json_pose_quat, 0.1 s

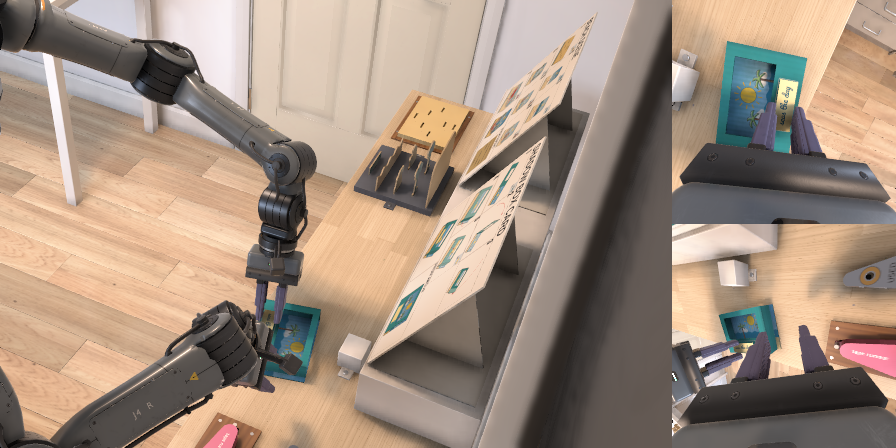R 488 -133 111, 37 31 -88, -27 -87 -42, 40. L 504 41 60, -11 -36 -93, -96 29 0, 23. Base. Camera 389 -996 1220, 16 73 -66, 99 -13 9
{"right": {"position": [0.488, -0.133, 0.111], "rotation": [0.192, -0.953, 0.174, -0.158], "gripper": 0.040}, "left": {"position": [0.504, 0.041, 0.060], "rotation": [0.153, 0.583, -0.789, 0.115], "gripper": 0.023}, "base": [0.000, 0.000, 0.000]}

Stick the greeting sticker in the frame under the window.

{"left": {"position": [0.505, 0.041, 0.054], "rotation": [0.152, 0.584, -0.789, 0.115], "gripper": 0.019}}
